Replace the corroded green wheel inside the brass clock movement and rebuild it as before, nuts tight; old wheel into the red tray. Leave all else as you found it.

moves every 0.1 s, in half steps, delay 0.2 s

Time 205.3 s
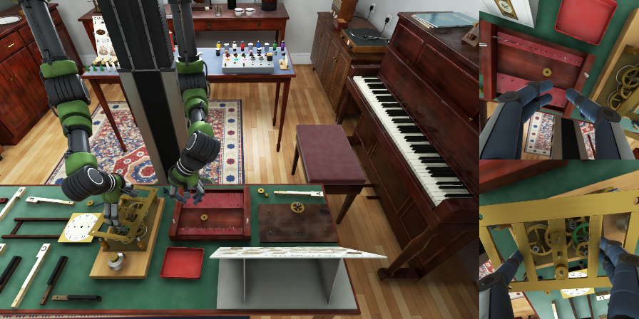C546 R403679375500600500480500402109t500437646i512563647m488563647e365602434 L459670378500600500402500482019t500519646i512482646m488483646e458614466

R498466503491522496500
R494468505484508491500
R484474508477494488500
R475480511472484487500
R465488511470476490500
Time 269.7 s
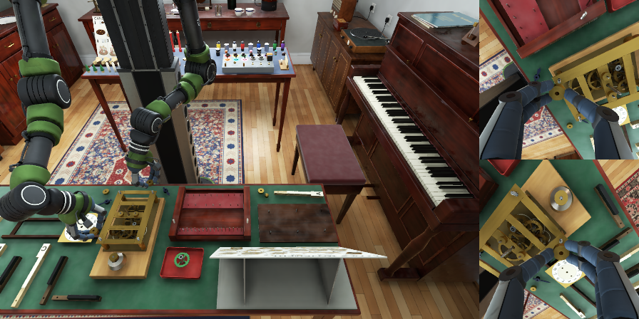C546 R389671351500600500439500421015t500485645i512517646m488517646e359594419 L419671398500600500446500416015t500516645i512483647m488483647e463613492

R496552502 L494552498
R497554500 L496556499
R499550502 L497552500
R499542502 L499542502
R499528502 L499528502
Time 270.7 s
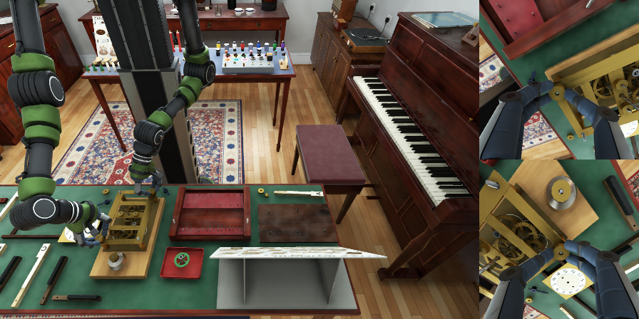C546 R388683351500600500439500421015t500484645i512516646m488517646e360588412 L418683397500600500446500416015t500516645i512483646m488483647e462613490

hold
Li500505498m500506497
R498502499500502500500t500508497i500494498m500493498
R498502499500522500500 L501502506498520499500
R497502498500556500500 L501502506500554500500
R498502499499588502500 L501502506500586500500
R498500499497616500500 L499502504500614500500t500492497m500505499
R498500499498634499500 L499502504499630502500t500490497i500504499m500505499
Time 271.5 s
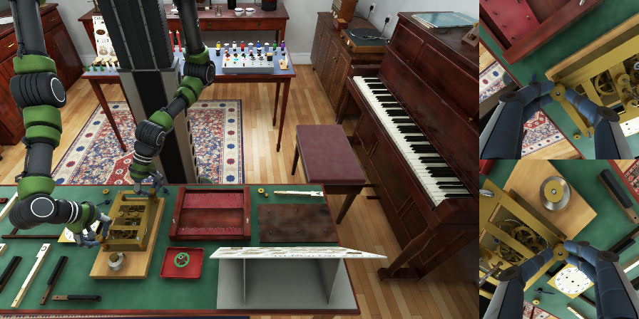C546 R388683351500600500427500431015t500483645i512515645m488516646e359590414 L419683398500600500434500425015t500517646i512485646m488484645e462613490

R498500499498644499500 L499502504499640502500t500489497i500505499m500505499
R498502499500648497500 L499502504500644503500t500489496
R498502499498648499500 L499502504502646501500
R498500499498648499500 L501502506502646501500i500505498
R498500499497640498500i500497499m500495498 L502502504502638501500
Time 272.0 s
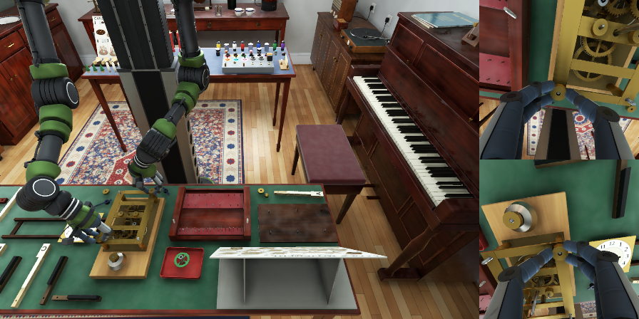C546 R388683351499600501401499516015t500483645i512515645m488515646e354603433 L418683398501600499400501503015t500517646i512485646m488485646e458614482

R499502502497630498500 L502502504502628501500
R500500500496604499500 L502500504503602500500
R500500500496564499500
R500502500497512500500t500505498i500498499m500497499 L502502501503510500500t500495498i500503499m500503499
R499502502498456499500t500499500i500499500m500499500 L502502501501458498500t500501500i500501500m500501500
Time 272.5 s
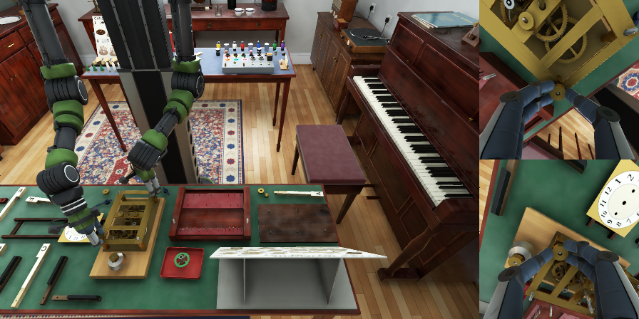C546 R388683350500600501449499586015t500483645i512515645m488516646e354609446 L418683399499600499437501578015t500516645i512484646m488484646e454614468

R500502503500416500500t500498500i500501500m500501500 L500502500500416500500t500502500i500499500m500499500
R500502503500386500500t500497500i500502500m500502500 L499502502500388500500t500503500i500497500m500497500
R502502501498366499500t500498500i500503500m500503500 L499502502500370500500t500503500i500496500m500496500
R502500501500356497500i500502500 L499502502500360500500m500497500
R502498501500352497500m500501500 L500500500499356502500m500499500
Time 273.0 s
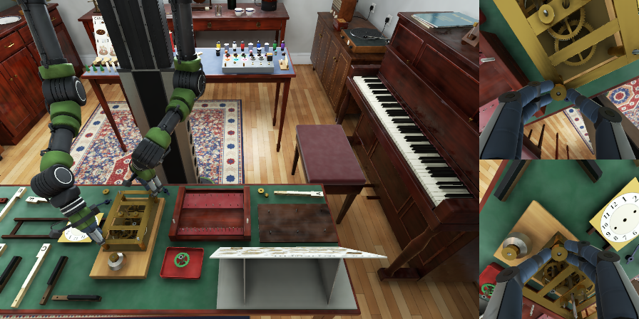C546 R387683351498600501420498560020t500480645i512517646m488518646e354608444 L419683398501600500413501549020t500520646i512482646m488482646e455614471

R503498502500352497500 L499500502499354502500t500501500
R502498501500354497500 L500500500498356503500m500499500
R503498502501362496500 L499500502496364502500i500499500
R500498503502370497500 L498500499496374502500
R500498503501396498500i500497501m500496501 L496498499496400502500i500504500m500504500
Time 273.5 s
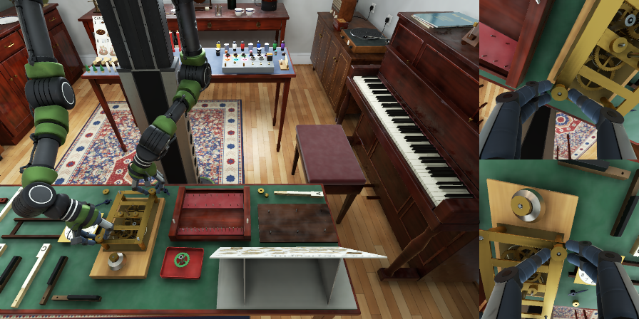C546 R388683351499600499406499465023t500479646i512518646m488519646e355600427 L419683398502600501411502454025t500522646i512480646m488480646e459614486

R500498503503434500500 L496500499496436502500
Ri500497501
R500500503500492500500i500495500m500495500 L499500502499490502500i500504500m500504500
R500502503500520500500i500495500m500499500 L498500503500518500500i500499500m500504500
R502502501500556500500t500501500i500499500m500498499 L499502504500554500500t500497499i500501500m500501500
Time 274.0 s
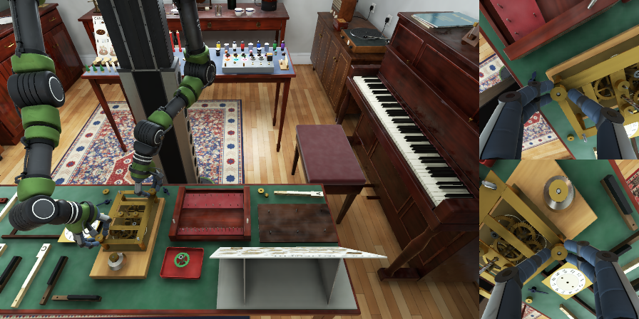C546 R388683351500600500439500421020t500479645i512516647m488517647e360588412 L419683398501600500448500415022t500522646i512483646m488483646e463613491

R502502501500588500500t500505499i500497499m500495498 L498502503500588500500t500494498i500503499m500503499
R502502501500616500500t500508497i500494497m500492497 L499502502500614500500t500491497i500506498m500505498
R500502503498632499500t500509497i500493497m500491497 L497500500499630502500t500491497i500506498
R499500502498642499500 L499500502499640502500m500505498
R500500500500646497500t500509497m500491497 L498500503499644504500
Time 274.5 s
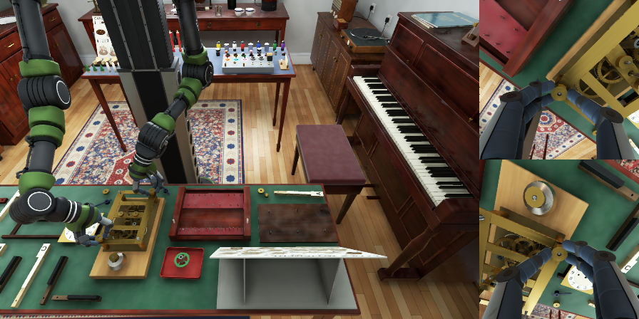C546 R388683351499600500409499458016t500481645i512513646m488515647e357596421 L419683398502600501415502447016t500519645i512486646m488486646e461613489

R502500501500648497500 L498500503500646503500t500494498m500504499
R502500501497646498500 L498500503500644503500t500495499i500503499m500503499
R500498500497638498500 L499500504502638501500i500504499
R500498500497630498500 L499500504502628501500
R501498498497602498500 L499500504503602500500
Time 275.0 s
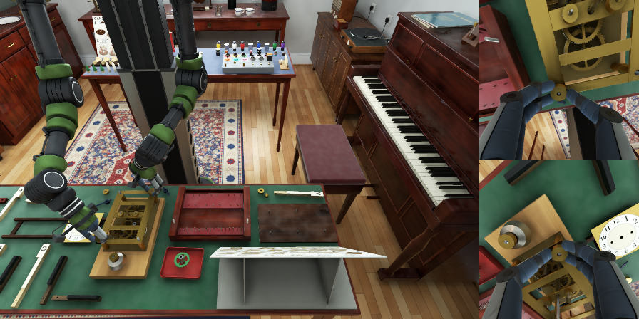C546 R387683351498600501416498554015t500481645i512513646m488514647e354607440 L419683398500600499409501541016t500518645i512485646m488486646e456614476

R503498500497564498500 L499500504503562500500
R503498500498510499500t500504499i500497499m500496499 L499500502503510500500t500498499i500502499m500502499
R503500500498456499500t500499500i500499500m500499500 L499500502502456501500t500501500i500501500m500501500
R502500501500414500500t500498500i500501500m500501500 L499500502500414500500t500502500i500499500m500499500
R502500501500384500500t500497500i500502500m500502500 L499500502500386500500t500503500i500497500m500498500
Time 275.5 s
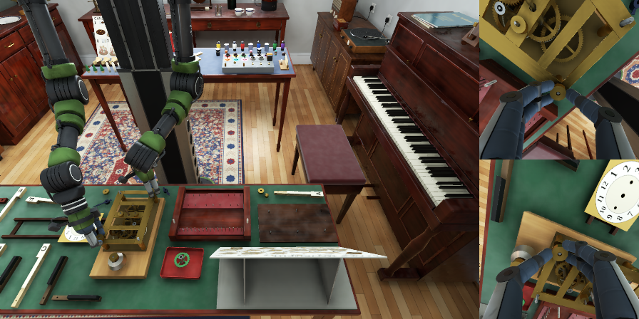C546 R387683351500600500453500588015t500482645i512513646m488515647e355609447 L419683399500600500442500581016t500518645i512484646m488485646e453614466

R503500500498366499500t500497500i500503500m500503500 L499502502500368500500
R504500501500356497500 L499502502500358500500
R504500501501352496500 L500500500499354502500
R503498502501352496500 L500500500499354502500i500499500m500498500
R502498501501354496500t500501500i500504500m500502500 L500500500496356502500i500498500m500497500
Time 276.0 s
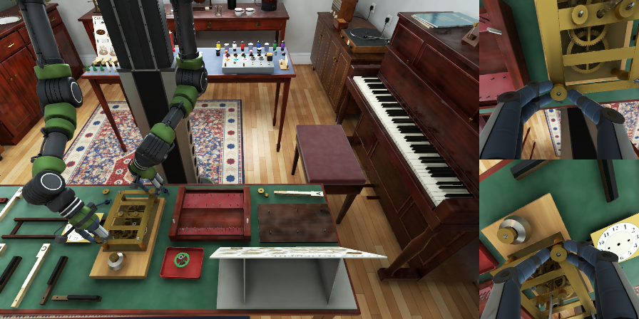C546 R387683351498600500403498525023t500477645i512516647m488518647e354606439 L419683398501600501401501512022t500521645i512481646m488482646e456614477

R502498504501362496500 L498500499496364502500
R502498504501370498500 L498498499496372502500t500500501
R502498504501396498500t500504500i500495500m500494499 L498498499496398502500t500501501i500504500m500505500
R500498503503434500500i500495500 L497498500496436502500m500505500
Rt500504500i500495500 Lt500501500
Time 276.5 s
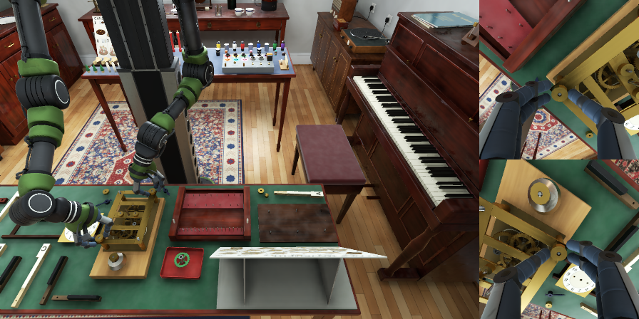C546 R388683351500600499424499435024t500478645i512520647m488520647e357594419 L419683398501600501432502427025t500522645i512480646m488480646e461613489

R500500503500490500500t500499500i500495500m500499500 Li500505500m500505500
R500500503500520500500i500495500 L498502503500518500500m500501500
R500502500500556500500t500503499i500497499m500496499 L498502503500554500500i500502500m500500499
R500502500500590500500t500508498i500495498m500493498 L498502503500588500500t500496499i500502499m500503499
R502502501500616500500t500511497i500493497m500491497 L497502500499614502500t500493498i500504498m500505498
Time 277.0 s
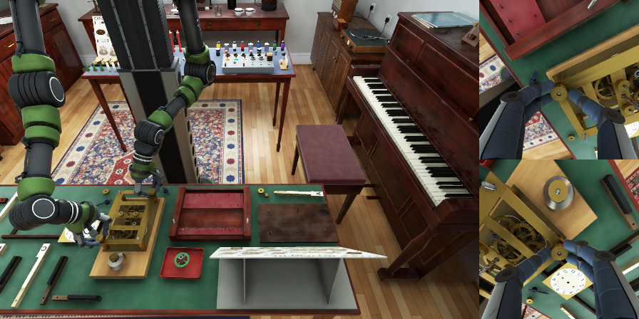C546 R388683351500600500435500424019t500479645i512515647m488517647e360589413 L419683398501600500444501417021t500523646i512485647m488484647e463613491

R502500501498632499500i500494497 L497500500499630502500t500490497i500506498m500507498
R500500500498642499500i500494497m500491497 L497500500499640502500t500493497i500505498
R500500500500646497500 L497500500500646503500t500493498
R500500500500648497500i500494498 L496500502500646503500t500495499i500504499m500503499
R500500500498646499500 L498500503500644503500
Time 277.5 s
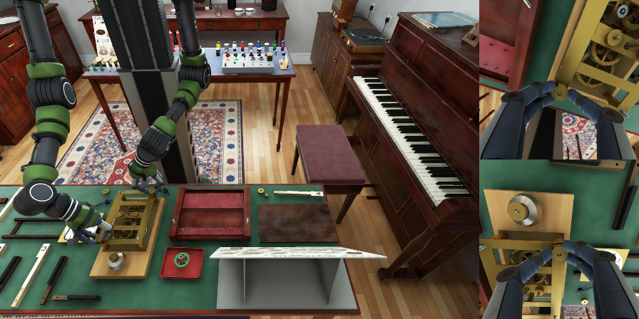C546 R388683351499600500400499496015t500482645i512513646m488515647e355601429 L419683398502600500401502483016t500520644i512486646m488487646e459614485

R500500500497638498500 L498500503500636503500m500504499
R500500500497630498500 L499500504502628501500t500495498i500507497m500506498
R500500500497602498500t500504499i500497499m500496499 L499500504503602500500t500497499i500503499m500503499
R503500500497564498500t500499500i500500499m500499500 L499500504503564500500t500501500i500501500m500501500
Rt500498500i500501500m500501500 Lt500502500i500499500m500499500
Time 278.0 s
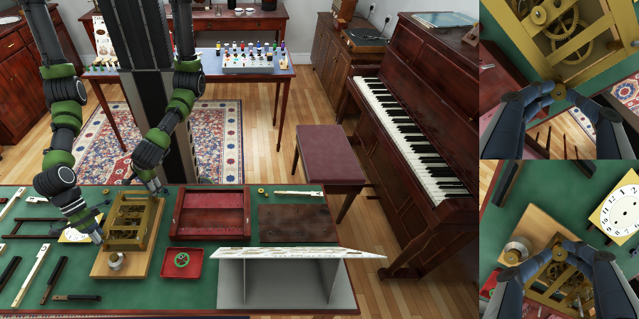C546 R387683351499600501433498574015t500482645i512513646m488515647e354608444 L419683398500600499423501564016t500519645i512485646m488486646e455614470

Rt500497500i500502500m500502500 Lt500503500i500498500m500498500
R502500501t500496500i500503500m500502499 L499502502t500503500
Rt500499500 Lt500499500
Rm500501499 Lt500499500m500500499
Li500501499
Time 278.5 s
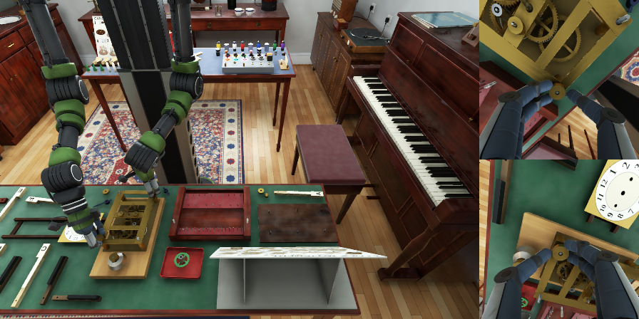C546 R388683350500600500456500590022t500479645i512517647m488519647e355609447 L419683399499600500444499583022t500522645i512481647m488483647e453614466

Ri500500499
hold
R500502503500494500500 L499502502500494500500
R500502503500482500500 L500502500500484500500
R499502504500460500500 L500502500500462500500
R500500503500432500500 L500502500498434499500
R500500503500404500500m500501500 L499502502498404499500m500501500
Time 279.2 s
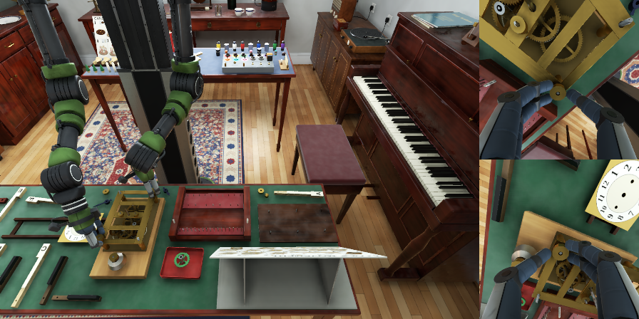C546 R388683350500600500452500588022t500479645i512518646m488520646e355609447 L418683399499600500440499580021t500520645i512482646m488483646e453614466

R502500501500380500500i500503501 L499500502500382500500i500498500m500499500
R502500501498364499500t500499500 L499500502500366500500i500497500m500498500
R502500501498356499500 L500500500499360502500
R502500501498354496500 L500502500499356502500m500498500
R502500501500352497500 L500500500499356502500
